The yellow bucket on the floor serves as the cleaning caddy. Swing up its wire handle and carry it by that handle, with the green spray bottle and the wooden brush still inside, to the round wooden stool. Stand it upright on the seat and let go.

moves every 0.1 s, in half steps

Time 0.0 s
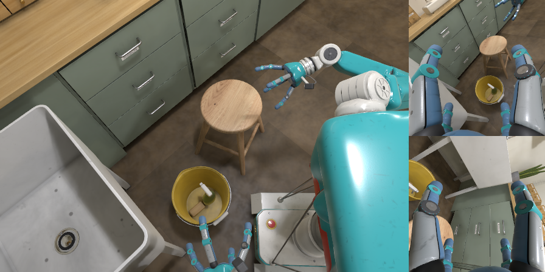C564 R544688385411529465456461581126t500427623i572500623m500572623r428500623e655678371 L499653263491546588591468526126t500573623i573500623m500427623r427500623e530612150

R500498500t500501500i499500500m500499500r501500500 L500498500
R497502498500500497500t500509500i491500500m500491500r509500500 L502496501
R491508496499498494500t500512500i488500500m500488500r512500500 L502496504
R480518493497496488500t500511500i489500500m500489500r511500500 L503494510
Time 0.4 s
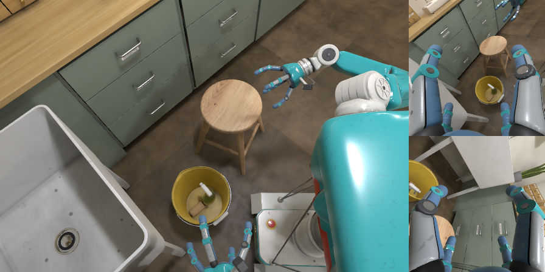C564 R542690384412531464454463580111t500437624i562500624m500562624r438500624e654678372 L500653263491546588591468526126t500573623i573500623m500427623r427500623e530612151

R465530490494494481500t500508499i490500499m500490499r510500499 L502492514
R453542484494494474500t500506500i496500500m500496500r504500500 L503488520
R445548478493494468500t500505500i496500500m500496500r504500500 L506486526500498497500
R441552473494494464500t500500501i494500500m500494500r506500500 L505484531
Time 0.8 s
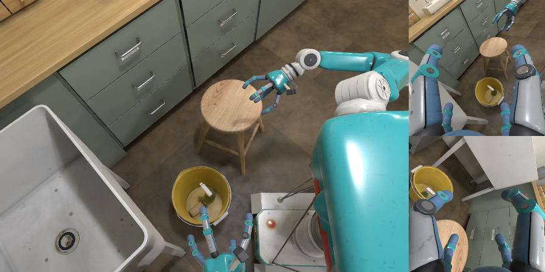C564 R532700380422547458444477579097t500445623i556500623m500556623r444500623e647674390 L501651268491546588590467527126t500573623i573500623m500427623r427500623e528608154

R442552468495494462500t500510501i475500498m500475498r525500498e412478602 L507482532
R443550462497498463500t500501500i498500500m500498500r502500500e402492585 L507482532
R444550458499500463500t500502499i498500500m500498500r502500500e395504572 L507482532
R446550452501504461500t500498499i510500500m500510500r490500500e385516558 L506484533500498497500
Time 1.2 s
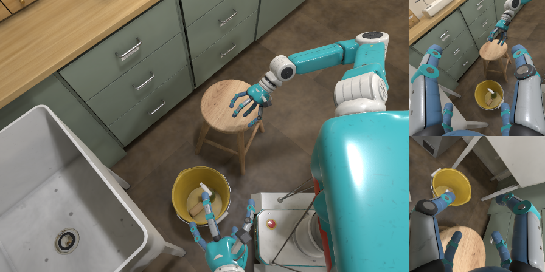C564 R520712372439566456438495579086t500448624i547500623m500547623r453500623e626672409 L502647275490546588590466528126t500573623i573500623m500427623r427500623e526602161

R448548446502506462500e381530540 L505482531
R454546438504510463500i505500500m500505500r495500500e379544522 L506484526
R457546433508512464500e376558502 L505488521
R462544426510516465500 L504490515
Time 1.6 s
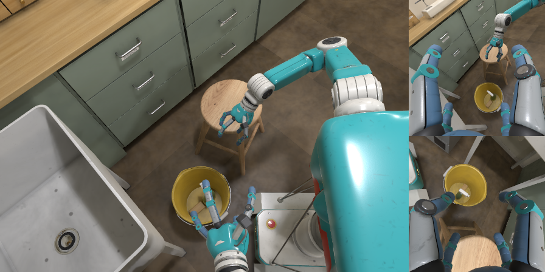C564 R510723358455582464445507583091t500448623i552500623m500552623r448500623e600681414 L502645280490547588589465528126t500573623i573500623m500427623r427500623e525596167

R465544418512520469500 L503492510
R471546410516522474500
R477546405518524478500 L502498501
R484546402520526482500
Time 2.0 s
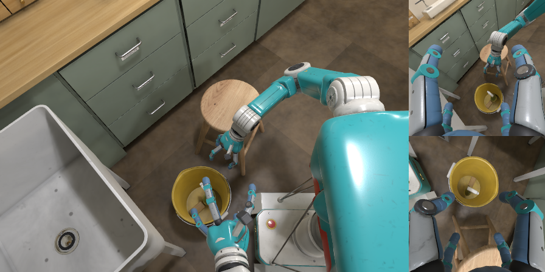C564 R504734339466592481461505592091t500448623i552500623m500552623r448500623e575698402 L503645281490547588589465528126t500573623i573500623m500427623r427500623e525595169

R488546400522528486500
R492550401523528492500
R498552403522528496500
R501552405523528499500
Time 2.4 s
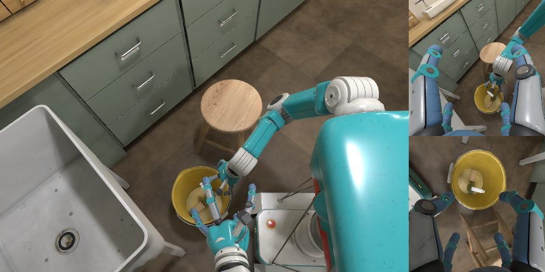C564 R503745318470595503481491598091t500448623i552500623m500552623r448500623e560711377 L503645281490547588589465528126t500573623i573500623m500427623r427500623e524595169

R503554406525528503500e466528385
R506558409524528507500e475518387
R509560411525528510500e485512386
R510556421522524511500
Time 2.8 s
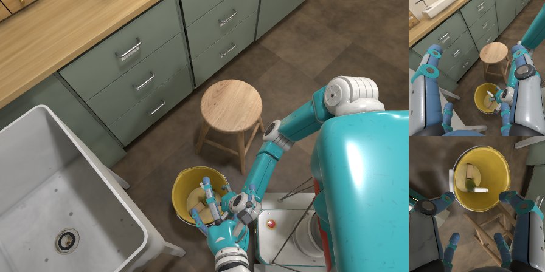C564 R504758299468591527503472596091t500448623i552500623m500552623r448500623e554715352 L503645281490547588589465528126t500573623i573500623m500427623r427500623e524595169

R508550434519520511500e512504398
R508538451513514509500e522504417
R508524469508510506500e521502443
R503512485e511500471
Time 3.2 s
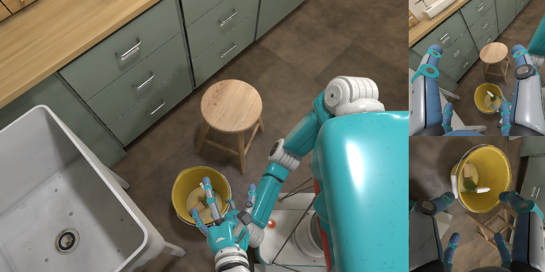C564 R505765290466586539514464592091t500448623i552500623m500552623r448500623e557716334 L503645281490547588589465528126t500573623i573500623m500427623r427500623e524595169

R502504494 L502496501
R501500498500500500500
hold
hold
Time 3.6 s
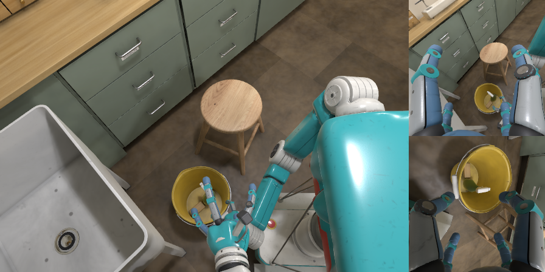C564 R505766290466586539514463592091t500448623i552500623m500552623r448500623e558716333 L503645281490547588589465528126t500573623i573500623m500427623r427500623e524595169

hold
hold
R502496501 L503496500
hold
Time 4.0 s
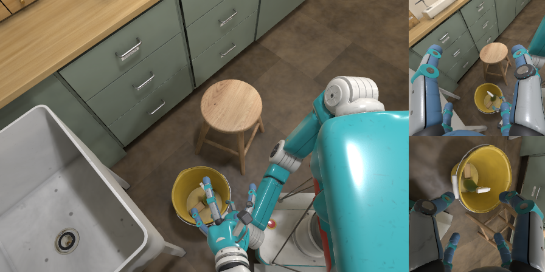C564 R505766290466586539514463592091t500448623i552500623m500552623r448500623e558716333 L503644281490547588589465528126t500573623i573500623m500427623r427500623e525595169

L503496500
R500498500
hold
R500498500
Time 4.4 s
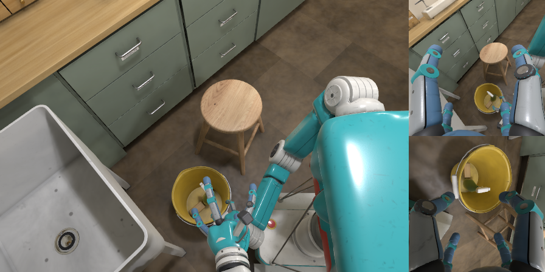C564 R505766290466586539514463592091t500448623i552500623m500552623r448500623e558716333 L503644281490547588589465528126t500573623i573500623m500427623r427500623e525595169

R503508500e509512494 L500508500500500497500e496512499
R503524500e511530495 L500524500e491530499
R503540500e512546494 L500540500e488542499
R503548500501500498500e509550494 L500548500e489544502
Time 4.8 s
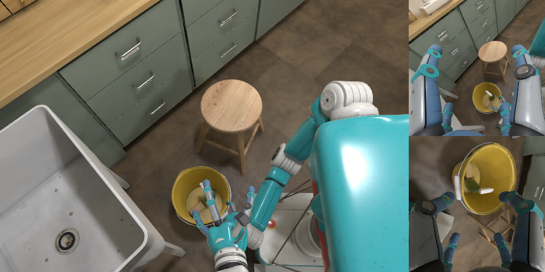C564 R506773290467586539514463592091t500448623i552500623m500552623r448500623e560721332 L503651281491547588589464528126t500573623i573500623m500427623r427500623e523600169

R503550500e505548496 L500550500e490540503
R500546500500500500500e500546500 L500546500e492536504
R500538500e500546503 L502538501e493534503
R500536500e504548501 L502538501e495532504
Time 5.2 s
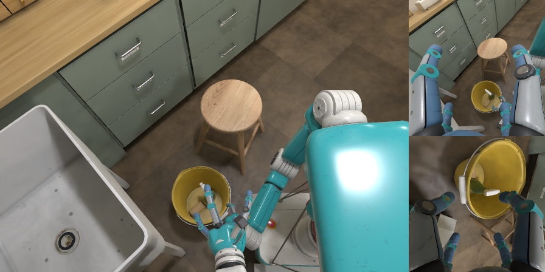C564 R506783290467586539514463592091t500448623i552500623m500552623r448500623e560731331 L502662282491547588589464528126t500573623i573500623m500427623r427500623e521609169

R502540501e507548497 L503540500e497530505
R500540500e504548498 L503538500e497528505
R498534499e499546502 L503532500e499526504
R497526500e495546504 L503526500e502526501
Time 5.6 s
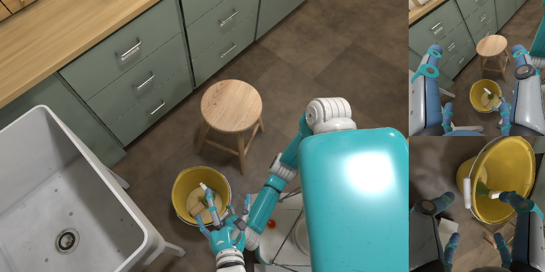C564 R506791290467586539514463592091t500448623i552500623m500552623r448500623e561742331 L503670281491547588589464528126t500573623i573500623m500427623r427500623e521615170

R497512500500500503500e497534505 L504510501500500503500e506516499
R497498500 Le503506500
hold
hold
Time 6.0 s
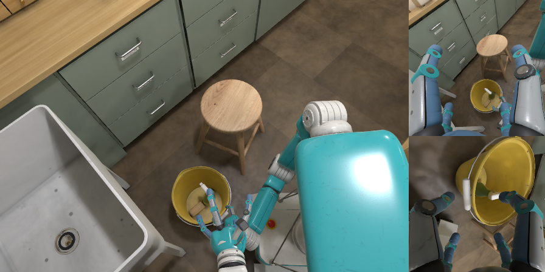C564 R505792290466586539514463592091t500448623i552500623m500552623r448500623e560746331 L503671282490546588589465528126t500573623i573500623m500427623r427500623e522617170

hold
R502502501
R499506502
R495514504
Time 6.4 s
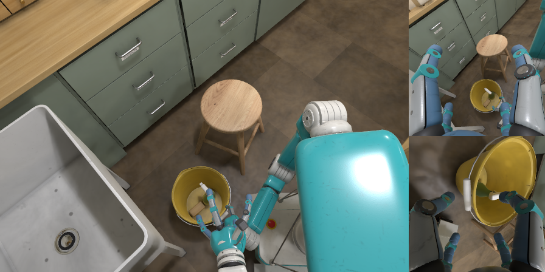C564 R505793290466586539514463592091t500448623i552500623m500552623r448500623e560746332 L503671282490546588589465528126t500573623i573500623m500427623r427500623e521617170

R490526507e504500498
R486538512
R484546516
R481548516
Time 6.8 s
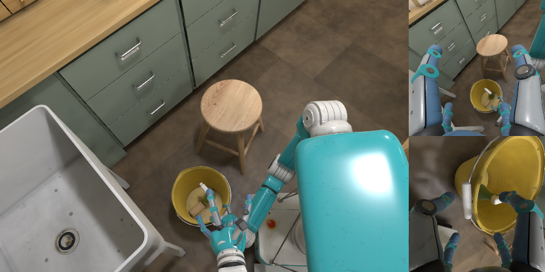C564 R502801293467586540514463592091t500448623i552500623m500552623r448500623e560746331 L503671282490546588589465528126t500573623i573500623m500427623r427500623e521617170

R484546513
R486544512498500499500
R490540510
R493536507
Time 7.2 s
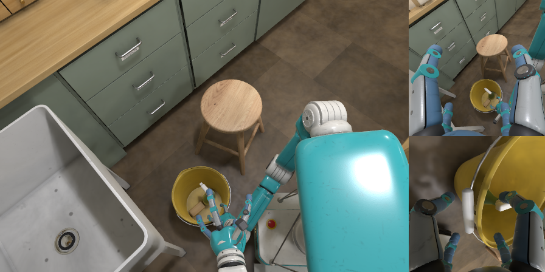C564 R499812295467586539514463592091t500448623i552500623m500552623r448500623e558745331 L503671282490547588589465528126t500573623i573500623m500427623r427500623e521617170

R494532505499500502500
R495528507t500502500i497500500m500498500r502500500
R494524508t500506500i494500500m500494500r506500500
R492518511t500502500i498500500m500498500r502500500
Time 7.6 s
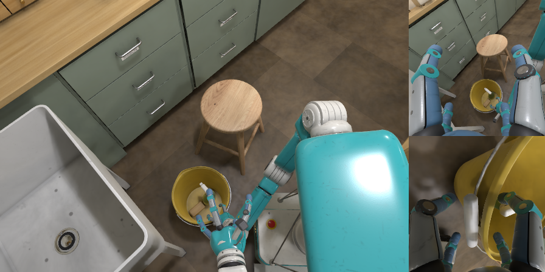C564 R497818297467586539514464592085t500451623i549500623m500549623r451500623e556744329 L503671282490547588589465528126t500573623i573500623m500427623r427500623e521617170

R490506515t500506500i493500500m500493500r507500500
R486496517t500499500i501500500m500501500r499500500
R490482510
R497472505
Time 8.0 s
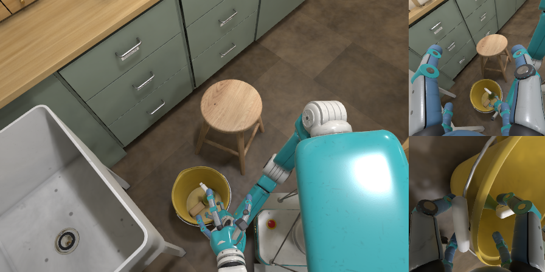C564 R495817299467586539514464592084t500451623i549500623m500549623r451500623e555745331 L503671282490546588589465528126t500573623i573500623m500427623r427500623e521617170

R500468503e500502514
R499466502
R499462502
R500460503
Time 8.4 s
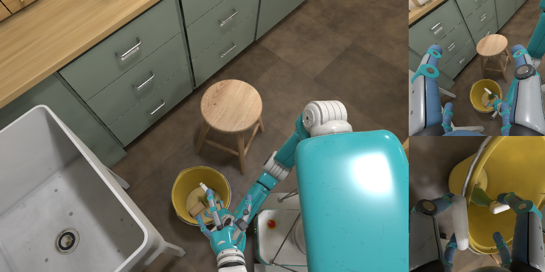C564 R495810300467586539514464592086t500450623i549500623m500550623r450500623e556745334 L503671282490546588589465528126t500573623i573500623m500427623r427500623e521617170

R498460503
R495458507
R489458512
R483458520i496500500m500496500r504500500
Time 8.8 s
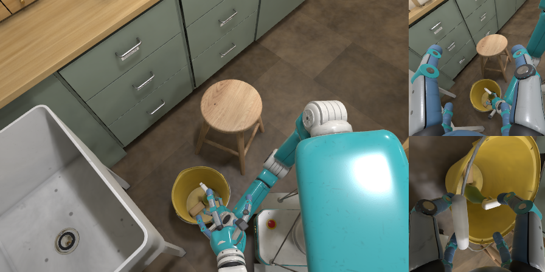C564 R493802302467586539514464592086t500450623i549500623m500550623r450500623e556746336 L503671282490546588589465528126t500573623i573500623m500427623r427500623e521617170

R479458527i489500500m500489500r511500500
R474456530i489500500m500489500r511500500e483498524
R471456534502500501500i488500500m500488500r512500500e479496527
R469456537503500502500i488500500m500488500r501500500
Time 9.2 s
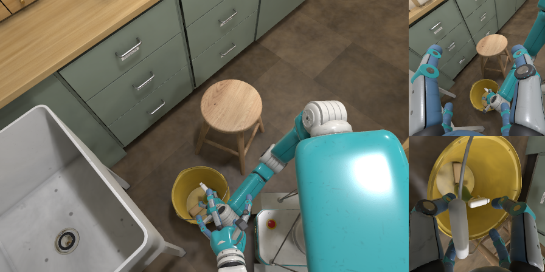C564 R488794308467586539514464592075t500450623i539500624m500539624r461500624e553745342 L503671282490546588589465528126t500573623i573500623m500427623r427500623e521617170

R468460538505500503500i487500500m500487500r497500500
R467464540505500503500i487500500m500487500
R464470543505500503500t500501500i493500500m500493500r502500500
R464476543504500505500t500515499i485500493m500485493r522500495
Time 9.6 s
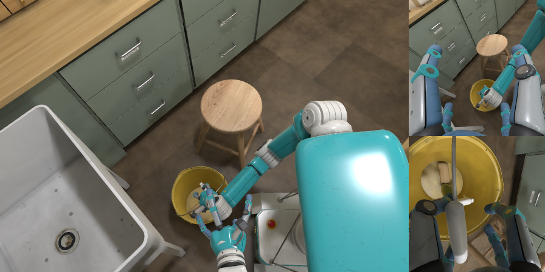C564 R480786318464583542515461591060t500451623i524500623m500525623r460500623e550744346 L503671282490546588589465528126t500573623i573500623m500427623r427500623e521617170

R465480542504500505500t500528494i472500482m500472482r539500484
R468484538t500538487i462500471m500462471r547500473
R476490530t500527489i473500480m500473480r532500480
R487494518t500518491i477500486m500476486r520500490e488494513
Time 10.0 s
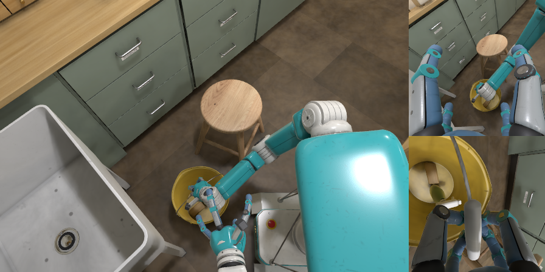C564 R474784325463582543516460590004t500488613i505500613m500506613r493500612e547743351 L503671282490547588589465528126t500573623i573500623m500427623r427500623e521617170

R494494508t500509497i475500485m500474485r520500489
Rt500503500i478500487m500477487r517500491
R501494498t500504500i475500483m500474483r520500487
Ri476500483m500474482r519500487
